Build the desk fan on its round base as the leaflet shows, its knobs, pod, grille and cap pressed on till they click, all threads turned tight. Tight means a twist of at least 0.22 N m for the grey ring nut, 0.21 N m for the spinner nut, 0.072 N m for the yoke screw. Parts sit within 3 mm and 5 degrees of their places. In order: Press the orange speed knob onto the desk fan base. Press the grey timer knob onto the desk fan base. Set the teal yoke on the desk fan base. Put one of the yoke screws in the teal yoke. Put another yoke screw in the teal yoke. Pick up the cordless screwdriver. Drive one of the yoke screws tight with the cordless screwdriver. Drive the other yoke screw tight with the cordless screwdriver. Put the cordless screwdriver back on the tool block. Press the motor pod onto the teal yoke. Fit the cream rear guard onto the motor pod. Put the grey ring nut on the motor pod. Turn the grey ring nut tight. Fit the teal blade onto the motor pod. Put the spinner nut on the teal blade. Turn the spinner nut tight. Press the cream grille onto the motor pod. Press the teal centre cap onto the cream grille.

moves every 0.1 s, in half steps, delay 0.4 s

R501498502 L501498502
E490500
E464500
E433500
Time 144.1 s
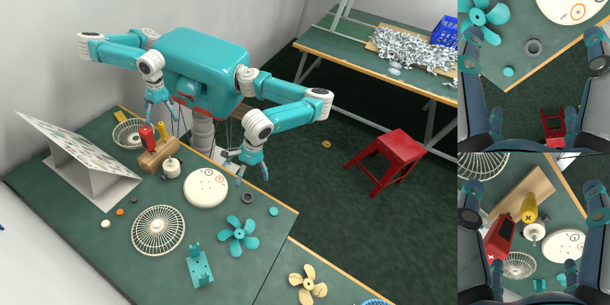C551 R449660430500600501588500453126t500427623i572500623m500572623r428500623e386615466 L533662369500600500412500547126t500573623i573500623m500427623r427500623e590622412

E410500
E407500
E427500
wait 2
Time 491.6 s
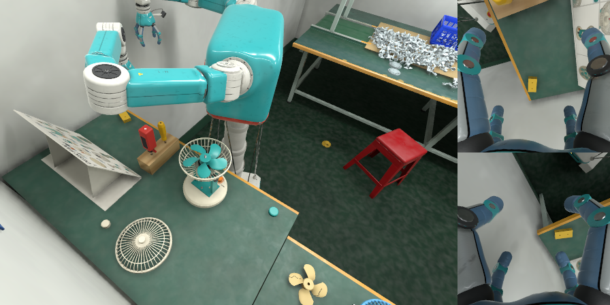C551 R416642539500600499470499404089t500449623i552500623m500551623r449500623e469606587 L418640433500600500492500400117t500565624i566500624m500435624r435500624e442585365

L484494393500512498500t500495500i488500500m500513500r512500500
L494496390500514498500t500494500i488500500m500512500r511500500e558490446
R504496498 L508500388502514498500t500493500i488500500m500512500r512500500
R502494498 L518502389502514498500t500492500i488500500m500512500r512500500
R498496496 L518508389502514498500t500491500i488500500m500512500r512500500
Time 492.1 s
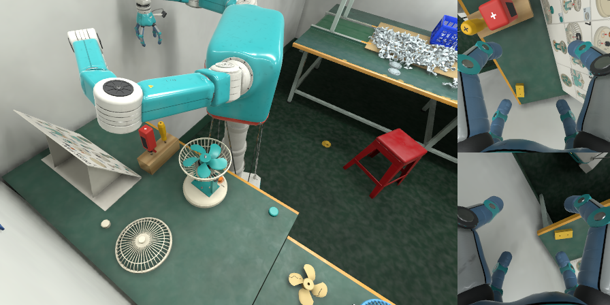C551 R417643540500600499470499405089t500449623i552500623m500551623r449500623e471606587 L412636407502600501485501401089t500554623i550500623m500452623r450500623e455584349

L514508392502514498500t500491500i489500500m500507500r511500500
L506508392500514498500t500488500i495500500m500505500r506500500
L498510392500514498500t500488500i496500500m500503500r505500500
L488518396500516500500t500499499i497500499r503500499
R502498500 L479530401500516502500t500497499i491500498m500509498r509500498
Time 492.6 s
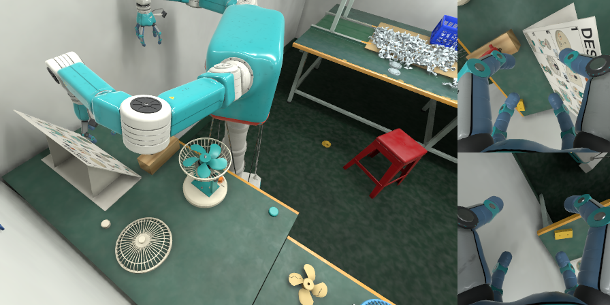C551 R418642539500600500470500405089t500449623i552500623m500551623r449500623e471606587 L415638377504600503472504404061t500542623i533500623m500468623r467500623e473582335

L477552415500514502500t500499500i499500500m500501500r501500500
L478572431500514502500t500493500i495500499m500505499r505500499
L482588447498512504500t500491498i492500497m500507497r508500497
L485598461t500499500i502500500m500498500r498500500e476528505
L489602472498502504500t500500501i505500501m500496501r495500501
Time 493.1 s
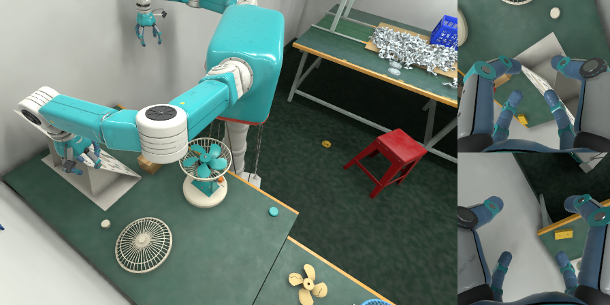C551 R418642540500600500470499405089t500449623i552500623m500551623r449500623e471606587 L411646350505600503460505409046t500533623i525500622m500474622r475500622e479584332

L491602480498502504500
L497606484498500504500
L496606488498500504500
L498606492
L500606494498500502500
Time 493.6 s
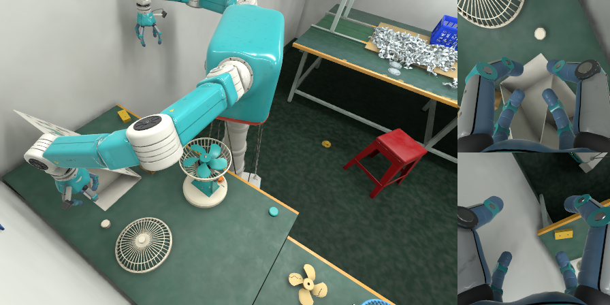C551 R418642540500600499470499405089t500449623i552500623m500551623r449500623e471606587 L406673339503600501454502411043t500529623i527500622m500473622r473500622e473593334

L500602496e473558521
L500590498500500502500
L500552500
hold
L502496500
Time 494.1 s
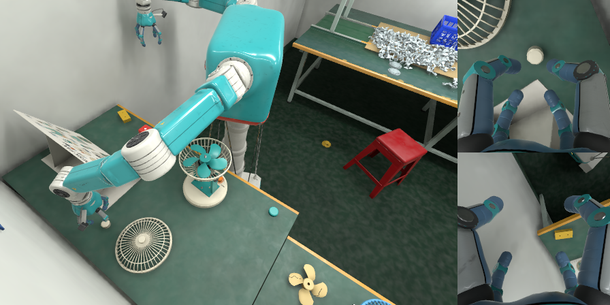C551 R418642540500600500470499405089t500449623i552500623m500551623r449500623e471606587 L405703337501600500454501411043t500529623i528500623m500472623r472500623e466609338

hold
L502500500
L500516502
L498532506498500502500
L500534506
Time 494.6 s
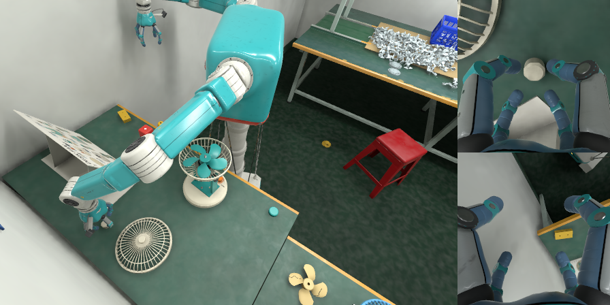C551 R418642540500600500470499405089t500449623i552500623m500551623r449500623e471606587 L405709337500600500454500411043t500529623i528500623m500472623r472500623e464614339

L502528500
L502516500
hold
hold
Lt500495500i497500501m500503501r503500501
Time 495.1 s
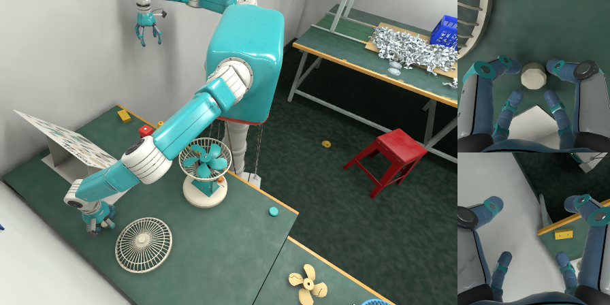C551 R418642540500600500470499405089t500449623i552500623m500551623r449500623e471606587 L405717338500600499454499411043t500529623i528500623m500472623r472500623e463619341

Lt500488500i489500501m500511501r511500501
Li489500500m500511500r511500500
Lt500490496i486500495m500514495r514500495
Lt500480489i471500483m500529483r529500483
Lt500485492i480500489m500521489r519500489
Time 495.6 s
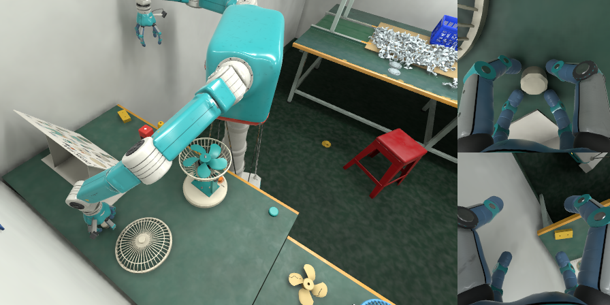C551 R418642540500600500470499405089t500449623i552500623m500551623r449500623e471606587 L405718338500600499454499411036t500524624i526500624m500474624r474500624e462620342

Lt500484492i478500488m500522488r521500489
Li477500487m500523487r521500488
hold
hold
L502478500
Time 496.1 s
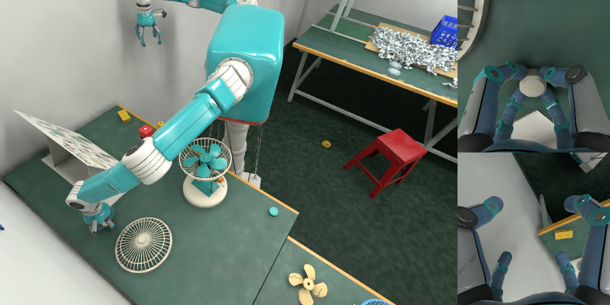C551 R418642540500600500470499405089t500449623i552500623m500551623r449500623e471606587 L405718338500600499454499411022t500517622i518500622m500482622r483500622e463620342

L502456498502500500500
L500436498510500502500
L502426500514500502500i478500488r521500489
L502432500502500500500
L502448500490500498500
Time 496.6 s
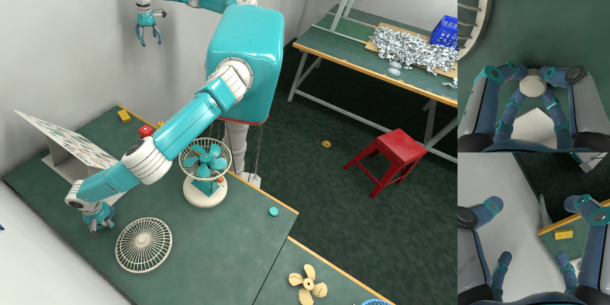C551 R418642540500600500470500405089t500449623i552500623m500551623r449500623e471606587 L405713338499600500454500411022t500517622i518500622m500482622r483500622e464617340

L500472500490500498500e494476502
L500490500m500522488r520500489
hold
L502498500
hold
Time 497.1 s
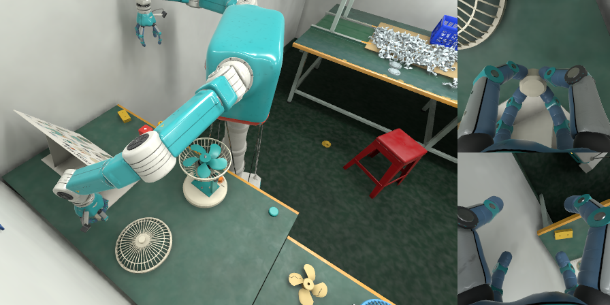C551 R418642540500600499470499405089t500449623i552500623m500551623r449500623e471606587 L405699338499600500454500411022t500517622i518500622m500482622r483500622e467607337

Lt500485492i479500489 B500500506
B499500517
B499500529
L506496496 B499501540
R500496498 L504498498 B499502549
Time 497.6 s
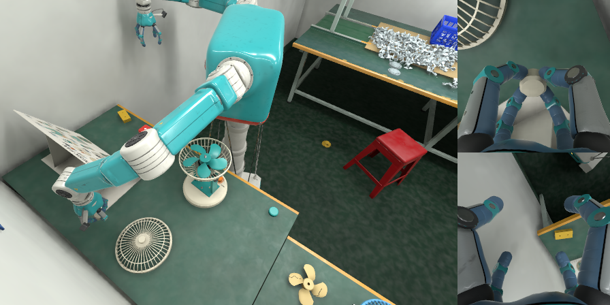C551 R417642539500600499470499404089t500449623i552500623m500551623r449500623e470606587 L405699337500600500454500411022t500517622i518500622m500482622r483500622e467607337

B499504559
R498498498 L500498498 B498505567
B498507572
L504496501 B498510576
R501498498 B498512577
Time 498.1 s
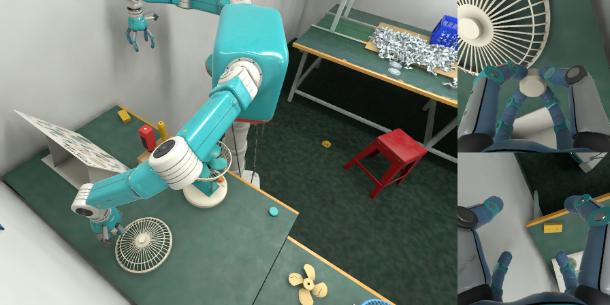C551 R409642522500600499486499401089t500449623i552500623m500551623r449500623e453606577 L429699321500600500469500405022t500517622i518500622m500482622r483500622e489607330

L500498500 B498515578
B499517577
B499520571
B499522561
B499524552
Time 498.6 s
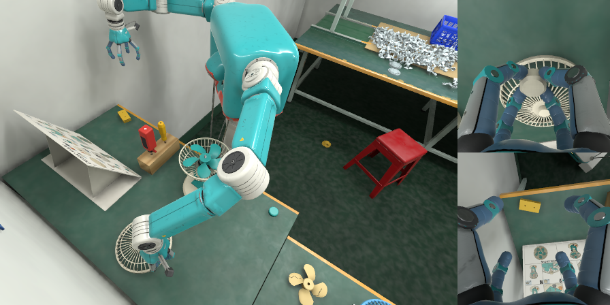C551 R400642489500600499513499401089t500449623i552500623m500551623r449500623e427606554 L474699302500600500496499400022t500517622i518500622m500482622r483500622e530606327

B499526542
R500498503 L497498500 B499528532
B498530521
B498531510
L500496503
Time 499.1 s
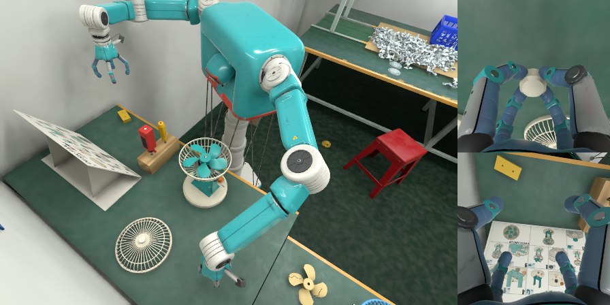C551 R398642460500600500536500407089t500449623i552500623m500551623r449500623e410606530 L514699295500600499519500402022t500517622i518500622m500482622r483500622e562606332

hold
hold
R500498503 L499496501
hold
hold
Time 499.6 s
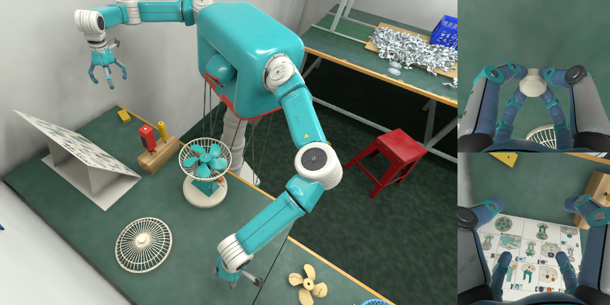C551 R398642455500600500540500408089t500449623i552500623m500551623r449500623e407606526 L520699294500600500523500403022t500517622i518500622m500482622r483500622e567607334

L502494504500498500500 B500500500
L498478517500486500500
L490458534500472500500
R503496500 L498440558500458500500
L499428575499446499500
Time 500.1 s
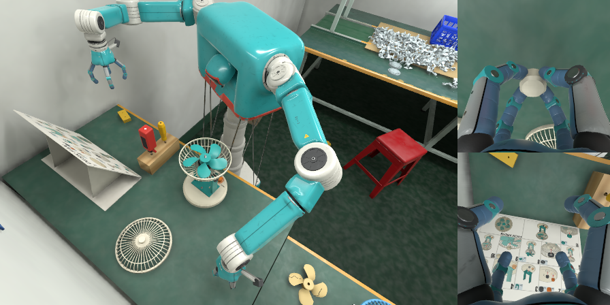C551 R397642456500600499539500408089t500449623i552500623m500551623r449500623e407606526 L519699294500600500523500403022t500517622i518500622m500482622r483500622e566606333

L488426584499440499500t500484491i478501488m501523487r521501488
L478426586500438497500t500482490i475501486m501526485r524501486
L480428587500438497500t500480488i472501483m501528482r526501483
L484428591499438499500t500479487i471501481m501530481r528501482
R504496504 L484430594499438499500i471501482m501529481r527501482
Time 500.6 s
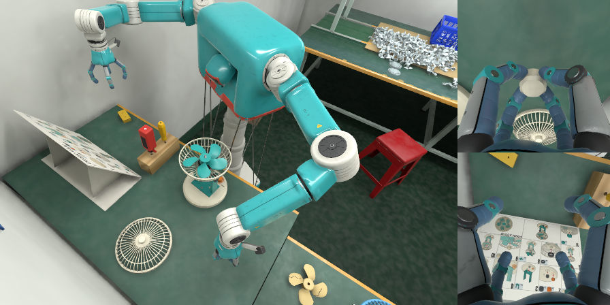C551 R398642455500600500539500408089t500449623i552500623m500551623r449500623e407606526 L517684310501600499560498420022t500517622i518500622m500482622r483500622e575595335

R503496506 L480434596499438499500i471501482m501529481r527501482
R500498503 L477440596500436500500
L475444597501436501500
L476448600501436501500i471501481m501530480r528501482e472484495
L473450600501436501500e457488493
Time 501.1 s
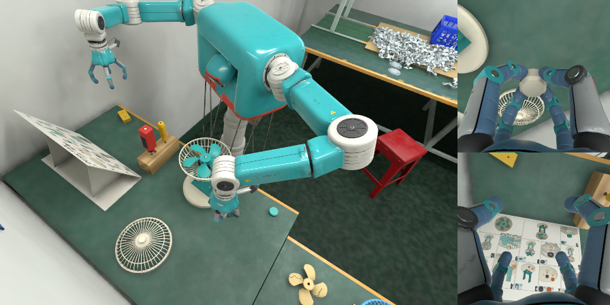C551 R398642455500600499540499408089t500449623i552500623m500551623r449500623e407606526 L512665335503600498594497466021t500517622i518500622m500482622r483500622e578587337

L467454600500438503500
L466460599501438501500
L465474596501440501500
L467490589501444501500
L476514565500458500500i471501481m501530480r528501482
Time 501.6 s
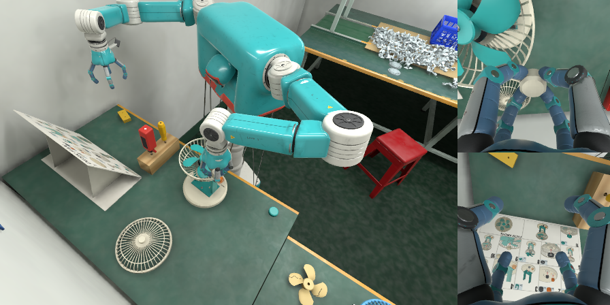C551 R398642455500600500540499408089t500449623i552500623m500551623r449500623e407606526 L504652362501600499597499524021t500517622i518500622m500482622r483500622e569584336

L487530537500474500500i471501481m501530480r528501482
L498524517501488501500t500481489i474501484m501527483r525501485
L500508506501496501500t500485492i479501489m501522488r519501490
L501498501i479501489m501522488r519501490
Li479501489m501522488r520501489
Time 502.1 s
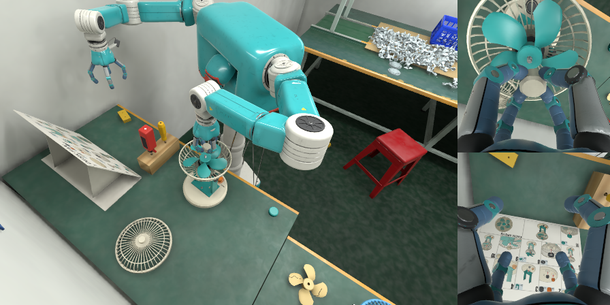C551 R397642455500600499540499408089t500449623i552500623m500551623r449500623e407606526 L496652382501600500579499562021t500517622i518500622m500482622r483500622e550587335

L501500499i479501489m501522488r520501489
L500512494501500501500i479501489m501522488r519501489
L498526493503500500500i479501489m501521488r519501489
L500530494i479501489m501521488r519501490
L501524499i479501489m501521488r519501490
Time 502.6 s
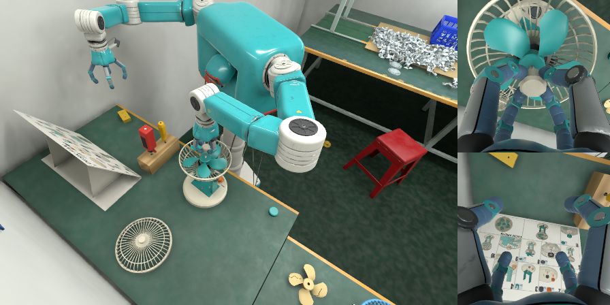C551 R398642455500600499540499408089t500449623i552500623m500551623r449500623e407606526 L496654382501600501577499563022t500517622i518500622m500482622r483500622e549588335

L501518501i479501489m502521488r519501490
L500514503i479501489m502521489r519501490
L501508501i480501489m502521489r519501490
Li479501489m502521489r519501490
Li478501488m502522488r520501489
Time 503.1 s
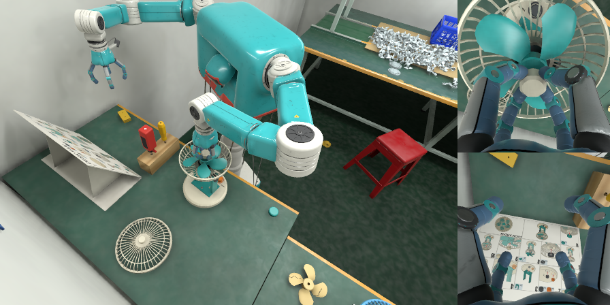C551 R398642455500600500540499408089t500449623i552500623m500551623r449500623e407606526 L496661381501600502577498563022t500517622i518500622m500482622r483500622e549592334

Lt500482490i475501486m502525485r523501487
Lt500485492i480501489m501521489r519501490
L501500499499500501500t500495498i493500497m500507497r507500497
L501500499496500502500t500501500i500500501m500500501r500500501
Lt500499500i499500500m500501500r501500500
Lt500499500i499500500m500501500r501500500
hold
Lt500498499i498500499
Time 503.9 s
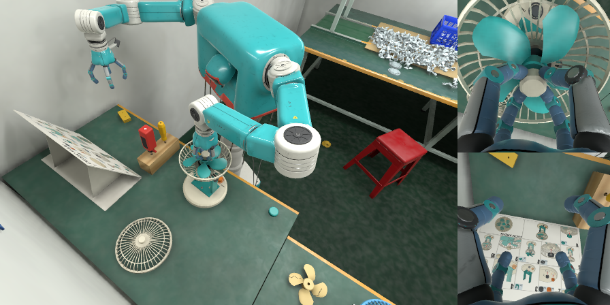C551 R398642455500600499540499408089t500449623i552500623m500551623r449500623e407606526 L496662381500600501578499563023t500518623i519500623m500481622r483500622e549593334

L503500500500506500500m500502499r502500499e500494500
L503500500500544500500t500497499i497500499e500492500
L500500500500584500500t500497499
L501500499500604500500i496500499m500503499r503500499
L503500500500608500500
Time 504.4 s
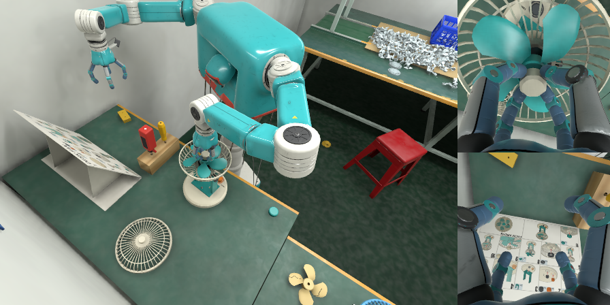C551 R398642455500600499540499408089t500449623i552500623m500551623r449500623e407606526 L496662381500600500578500563025t500519623i520500623m500481623r482500623e548592334

L503500500500608500500
L501500501500610500500t500497498i496500498m500504498r503500498
L503500500500610500500t500496498i495500498r504500498e496494502
L503498500500608500500
L503498500500608500500m500505499
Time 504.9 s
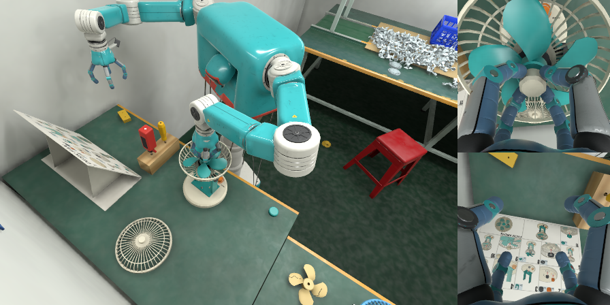C551 R398642455500600499540499408089t500449623i552500623m500551623r449500623e407606526 L496662381500600500599500487024t500518623i520500623m500480623r482500623e548592334

L503500500500608500500
L503498500500608500500i495500498m500506498r505500498
L503498500500608500500t500496499
L503500500500606500500
L503498500500606500500m500506498e499492501
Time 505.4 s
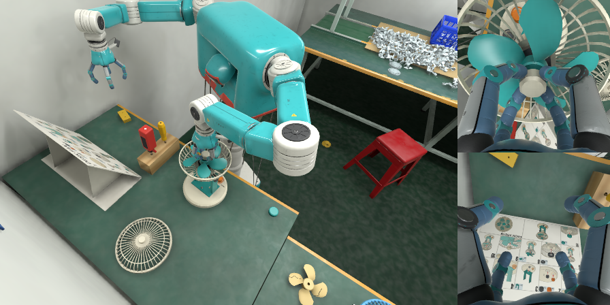C551 R398642455500600499540499408089t500449623i552500623m500551623r449500623e407606526 L496662381500600500542500409024t500518622i519500623m500480623r482500622e548591334

L504498501500608500500i494500498r506500498
L503498500500608500500m500507497
L504498498500608500500t500495498r507500498
L504500498500608500500
L504500498500608500500i494500498
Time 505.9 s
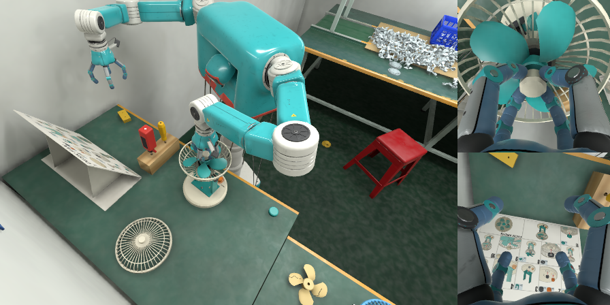C551 R398642455500600500540499408089t500449623i552500623m500551623r449500623e407606526 L496662381500600500446500416024t500518623i519500623m500481623r481500622e547591334

L504498498500606500500m500507498r508500498
L504498498500606500500e503494500
L504500498500600500500t500494497m500508497r508500497
L503500497500564500500
Lr508500496
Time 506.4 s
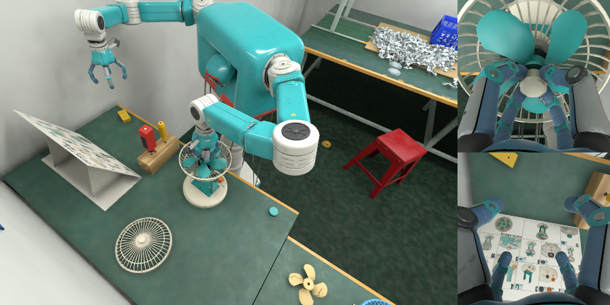C551 R398642455500600499540499408089t500449623i552500623m500551623r449500623e407606526 L496662382500600500400500501024t500518623i519500623m500481623r481500623e548591334

Li493500497
Lt500493497
Lt500498498i497500498m500503497r504500497
Lt500503499i503500499m500498498r498500498
Lt500505498i505500498m500496498r496500498
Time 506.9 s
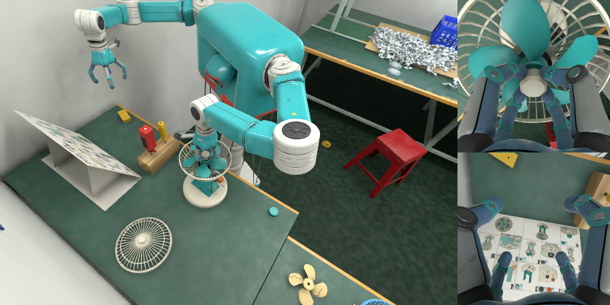C551 R398642455500600499540499408089t500449623i552500623m500551623r449500623e407606526 L496662382500600500417500556023t500518623i519500623m500481623r482500623e548590334

Lt500506499i506500499m500495499r495500499
Lt500506500i506500501m500494501r495500500
L501496501500500500500t500504502m500495502r495500502
L501496501500492500500i503500502m500496502r496500502
L501496501500454500500
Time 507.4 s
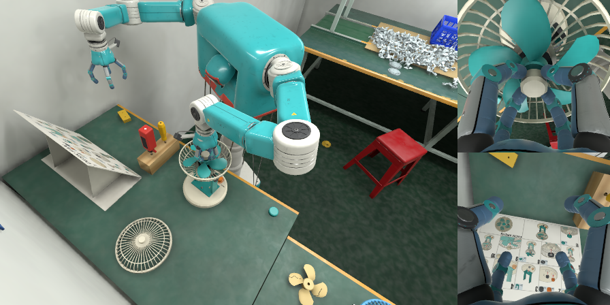C551 R398642455500600500540499408089t500449623i552500623m500551623r449500623e407606526 L496662381500600500417500556029t500522621i522500621m500479621r479500621e548590334

L501496501500414500500
L501496501500394500500e500496500
L501496501500390500500
L501496501499390499500
L501498501499390499500
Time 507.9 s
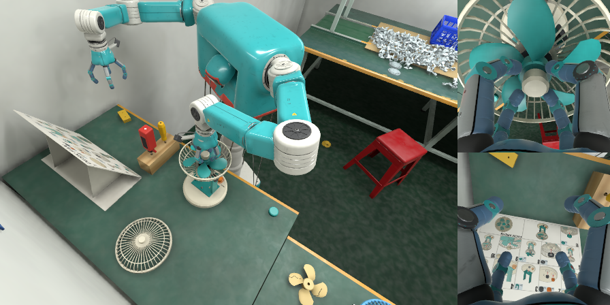C551 R398642455500600500540499408089t500449623i552500623m500551623r449500623e407606526 L496662381500600500406500535040t500527623i527500623m500473623r474500623e548591334

L501498501500390500500
L501498501500390500500
L501498501500390500500e500498500
L501498501499390499500
L501496501499390499500
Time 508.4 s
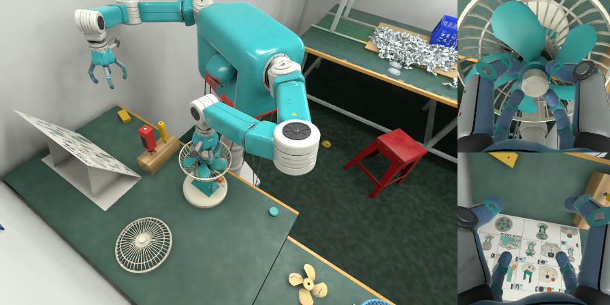C551 R398642455500600500540499408089t500449623i552500623m500551623r449500623e407606526 L496662381500600500422500438040t500527623i527500623m500473623r473500623e548591334

L501498501500390500500
L501498501499388501500
L501498501497388500500e499498499
L501498501500390500500
L500496500500390500500
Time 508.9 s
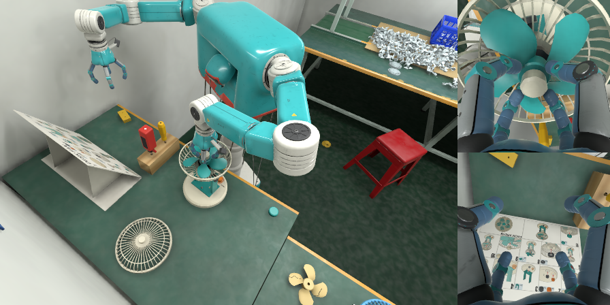C551 R398642455500600499540499408089t500449623i552500623m500551623r449500623e407606526 L496662381500600500513500401040t500527623i527500623m500473623r473500623e548591334

L501496499500390500500
L503498500500390500500
L501498501500390500500e500498500
L501498501500390500500
L501498501500390500500
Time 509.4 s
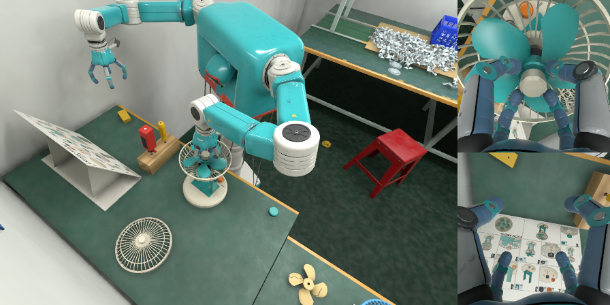C551 R398642455500600500540499408089t500449623i552500623m500551623r449500623e407606526 L496662381500600500592500461040t500527623i527500623m500473623r473500623e548592334

L501498501500390500500
L501496501500390500500
L501496501500390500500t500497500i496500500m500503500r503500500
L501498501500388500500t500496500i495500500m500504500r504500500e500498500
L501498501499388499500t500496500i495500500r504500500
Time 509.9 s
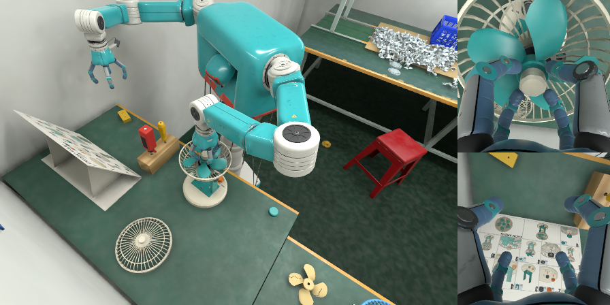C551 R398642455500600500540499408089t500449623i552500623m500551623r449500623e407606526 L496662381500600500581500558040t500527623i527500623m500473623r473500623e548592334

L501498501499390499500t500496500i495500500m500504500r504500500
L501498501500406500500t500496500i496500500m500504500r504500500
L503498500499482501500t500496498i493500497m500506498r506500498
L503498500499564501500t500488495i481500491m500518492r518500492
L501498501500602500500t500485493i478500488m500521489r521500489e496492502
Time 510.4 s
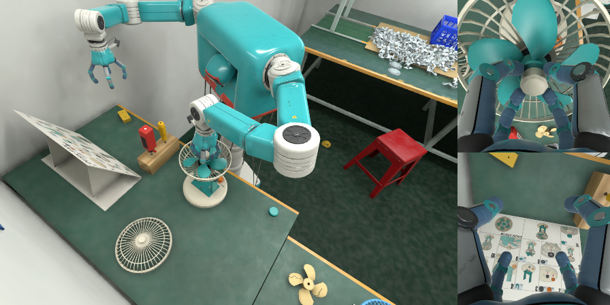C551 R398642455500600499539499408089t500449623i552500623m500551623r449500623e407606526 L496662381500600500491500600033t500523623i523500623m500476623r477500623e548593334

L501496501501610499500t500483492i477500487m500520489r522500488
L503496500500610500500t500484492
L504496501501610501500t500486492i479500488m500518490r520500489
L504496501500612500500t500487493i480500489m500516491r518500490
L503496500500612500500t500488494i481500490m500516492r517500491
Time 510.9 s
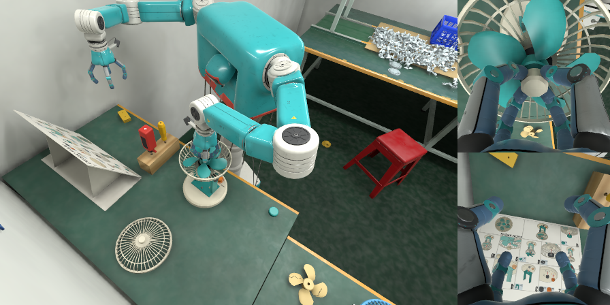C551 R398642455500600499539499408089t500449623i552500623m500551623r449500623e407606526 L496662381500600500516500599022t500519622i518500622m500483621r482500622e548592334

L503496500500610500500m500515492
L504496501500610500500i482500490e499492501
L504496498500610500500
L504496498500610500500
L504496498500610500500
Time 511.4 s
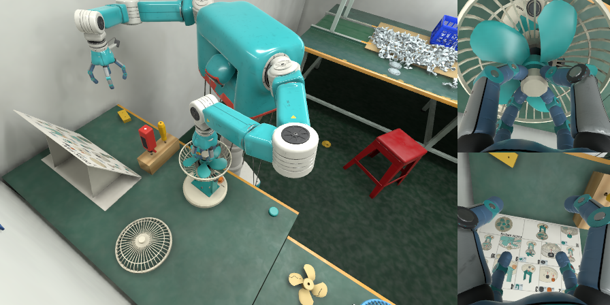C551 R397642455500600499540499408089t500449623i552500623m500551623r449500623e407606526 L495662381500600500593500536022t500519622i518500622m500483621r482500622e548593334

L504496498500612500500i482500491r516500492
L504496498500612500500
L504496498500610500500e497492503
L503496497500610500500
L503496497500610500500
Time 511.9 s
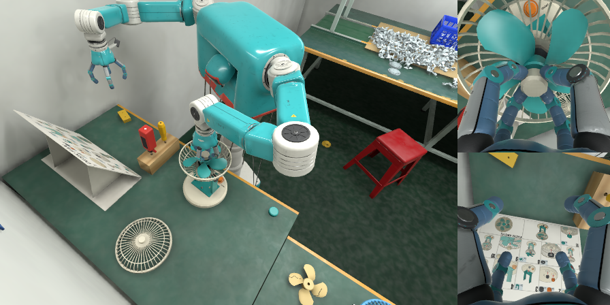C551 R398642455500600499539499408089t500449623i552500623m500551623r449500623e407606526 L496662382500600500579500439022t500519622i518500622m500483621r482500622e548592334

L503496497499610501500i483501491
L503496497499610501500i483501491
L501496499500610500500i483501491
L501496499500610500500e499494501
L501496499500612500500
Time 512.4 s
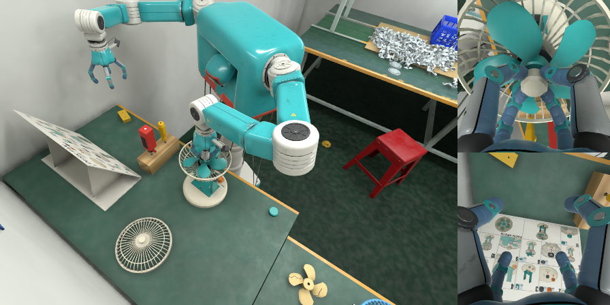C551 R398642455500600499539499408089t500449623i552500623m500551623r449500623e407606526 L496662382500600500488500401022t500519622i518500622m500483621r482500622e548591334

L501496499500612500500
L501496499501610501500
L501496499501610501500
L501496499499610501500e499492501
L500496500499604501500
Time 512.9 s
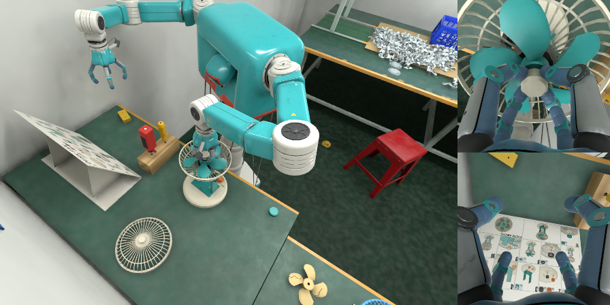C551 R398642455500600500540499408089t500449623i552500623m500551623r449500623e407606526 L496662382501600500408500460022t500519622i518500622m500483621r482500622e547591334

L500496500500566500500
Lt500491496i486501494m500512495r513501494
Lt500493497i489501495m500509496r510501495
L501496501500500500500i489501495r510501495
Lt500494498i492501497m500507497r508501497
